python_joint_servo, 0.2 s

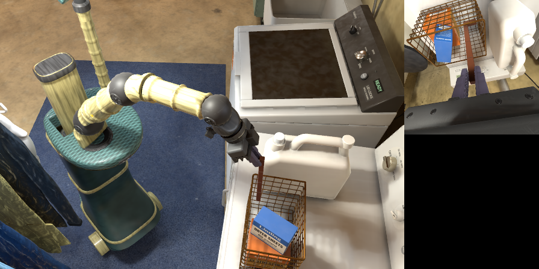R joints -15 35 2 47 11 68 -22, 690 227 1302, 43 33 -84, -60 80 1, 13. Torso joints 694. Camera 1006 -266 2139, -46 41 -79, 67 74 -1
arm.servo_j([-0.266, 0.603, 0.032, 0.822, 0.192, 1.180, -0.379])
arm.gripper.move(0.013)
torso.move(0.694)

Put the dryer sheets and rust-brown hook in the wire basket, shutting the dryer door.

arm.servo_j([-0.276, 0.624, 0.030, 0.920, 0.180, 1.103, -0.386])
arm.gripper.move(0.000)
